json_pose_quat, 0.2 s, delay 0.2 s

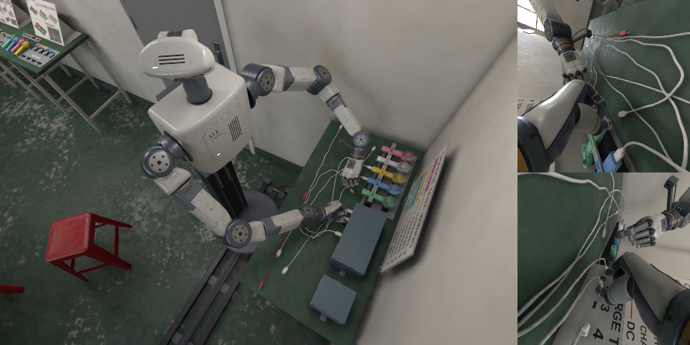R 548 197 50, 78 24 -58, -28 96 2, 2, tips 16 35 124, 16 59 125, 6 45 62, -10 43 56, -22 41 51. L 479 352 61, 44 -5 -90, 7 100 -2, 14, tips 15 -26 125, 15 -67 126, 6 -43 74, -10 -40 66, -22 -39 59. Base. Camera 647 -280 1214, -41 30 -86, 73 68 -11
{"right": {"position": [0.548, 0.197, 0.050], "rotation": [0.454, -0.119, 0.880, 0.074], "gripper": 0.002, "thumb": [0.016, 0.035, 0.124], "index": [0.016, 0.059, 0.125], "middle": [0.006, 0.045, 0.062], "ring": [-0.010, 0.043, 0.056], "little": [-0.022, 0.041, 0.051]}, "left": {"position": [0.479, 0.352, 0.061], "rotation": [0.226, 0.031, 0.973, -0.020], "gripper": 0.014, "thumb": [0.015, -0.026, 0.125], "index": [0.015, -0.067, 0.126], "middle": [0.006, -0.043, 0.074], "ring": [-0.010, -0.040, 0.066], "little": [-0.022, -0.039, 0.059]}, "base": [0.000, 0.000, 0.000]}

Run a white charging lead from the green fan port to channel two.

{"right": {"gripper": 0.000, "thumb": [0.021, 0.071, 0.106], "index": [0.023, 0.024, 0.105], "ring": [-0.010, 0.043, 0.055], "little": [-0.021, 0.041, 0.051]}, "left": {"position": [0.479, 0.352, 0.078], "rotation": [0.091, 0.047, 0.995, -0.010], "thumb": [0.016, -0.026, 0.125], "index": [0.015, -0.067, 0.125]}, "base": [0.000, 0.000, -0.001]}
